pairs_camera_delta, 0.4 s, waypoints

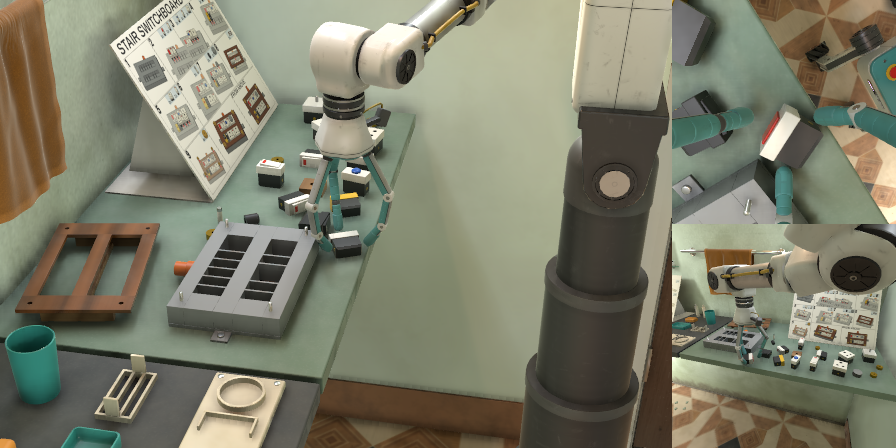R 13 17 1505, 1 87 50, 26 48 -84, 58, tips 0 -35 200, 31 17 200, -31 18 200. Base. Camera 779, -1 -87 -49

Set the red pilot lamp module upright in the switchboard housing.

position x=+0 y=+7 z=+4 rotation rx=+0.0 ry=-0.1 rz=+0.1 grip=-4 thumb thumb_x=+0 thumb_y=+3 thumb_z=+0 index index_x=-3 index_y=-1 index_z=+0 middle middle_x=+3 middle_y=-2 middle_z=+0
